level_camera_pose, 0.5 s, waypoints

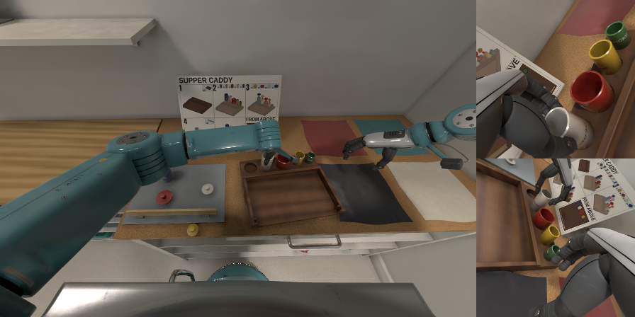R 398 412 311, 0 100 0, -82 0 57, 68, tips 15 5 124, 21 88 125, 4 88 125. L 114 470 375, -3 100 0, -34 -1 -94, 37, tips 15 -19 125, 21 -72 126, 4 -71 126. Base. Head 0 52. Camera 1356, 0 79 62, 100 0 0
R600603328500600500418500557068t500500500i500500500m500500500 L528617344497600500466499406037t500500500i500500500m500500500 B500500500 E500500

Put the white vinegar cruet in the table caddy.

R599603328500600500419500558069t500499500m500501500 L528618344497600500466499406039t500502500i500498500m500498500 E495501
